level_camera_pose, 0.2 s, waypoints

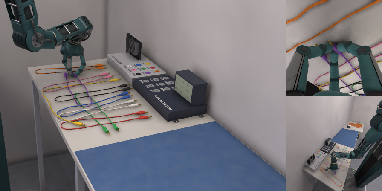R -270 667 1500, 0 100 0, 79 0 -62, 9, tips 0 -14 149, 13 8 150, -9 5 148. Base. Camera 677, 3 45 89, 100 -6 0
R432667625500600500579500438009t500500500i500500500m500500500 B500500500

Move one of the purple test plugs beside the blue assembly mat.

R432667625500600500579500438000t500509495i482489490m510496495
